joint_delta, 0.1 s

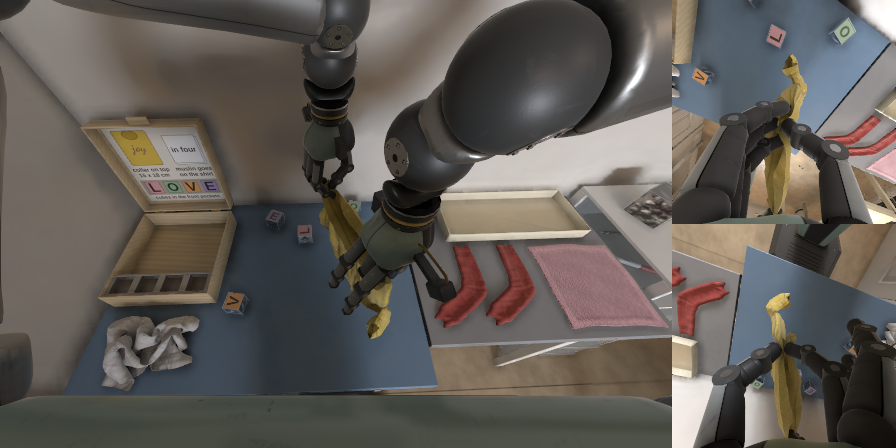R joints 130 28 -96 140 -69 33 91, 311 -78 1143, -2 1 -100, -43 90 2, 2, tips 0 -12 144, 23 77 145, 0 7 145, -23 78 145. L joints 127 7 -115 92 -70 37 -72, 516 13 1142, -2 2 -100, 43 -90 -3, 0, tips 0 5 143, 23 -3 144, 0 -13 148, -23 -4 145. Torso joints 788. Base. Head 0 52. Camera 130 -1 1507, 61 0 -79, 0 -100 0

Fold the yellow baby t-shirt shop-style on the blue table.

R511539499494496533399498t500509496i500500500m500487494r500500500 L529499487510498536562499t500493497i500500500m500511496r500501500 B500500500 E500500
